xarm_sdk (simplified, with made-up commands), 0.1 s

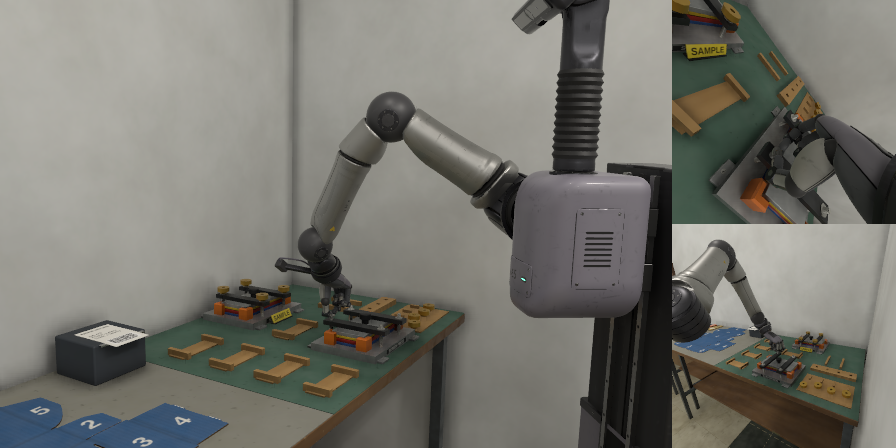R 386 -374 911, -1 0 -100, -56 -83 1, 5, tips 15 26 90, 16 49 92, 6 38 54, -8 36 48. Base. Camera 487 902 1307, -8 -99 -15, -100 8 2
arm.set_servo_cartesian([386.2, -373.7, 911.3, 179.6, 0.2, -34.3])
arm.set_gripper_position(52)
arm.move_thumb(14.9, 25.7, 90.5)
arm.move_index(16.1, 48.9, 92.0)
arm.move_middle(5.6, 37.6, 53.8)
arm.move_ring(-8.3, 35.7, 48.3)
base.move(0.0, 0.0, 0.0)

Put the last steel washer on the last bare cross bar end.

arm.set_servo_cartesian([386.0, -374.3, 905.4, 179.7, 0.2, -34.3])
arm.set_gripper_position(0)
arm.move_thumb(15.0, 30.7, 88.4)
arm.move_index(16.7, 44.0, 89.6)
arm.move_middle(5.6, 37.6, 53.7)
arm.move_ring(-8.3, 35.8, 48.4)
